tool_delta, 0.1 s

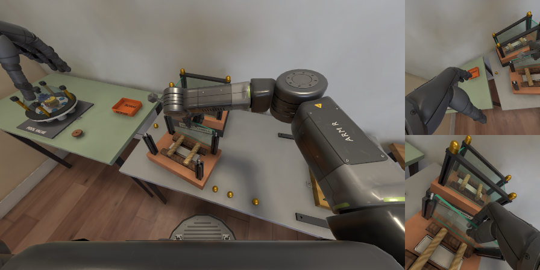R -53 458 422, -2 100 -2, 39 2 92, 0, tips 15 36 125, 21 51 126, 4 51 124, -13 49 122, -28 49 109. L -356 176 301, 0 100 0, 0 0 -100, 96, tips 15 12 123, 21 -106 124, 4 -106 125, -13 -107 122, -28 -104 102. Base. Head 0 51. Camera 648, 0 79 62, 100 0 0

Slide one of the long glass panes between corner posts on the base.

R500501525499500500500t501524490i499492497m500497498r501496498l500501500 L500500499 B500500500 E500500
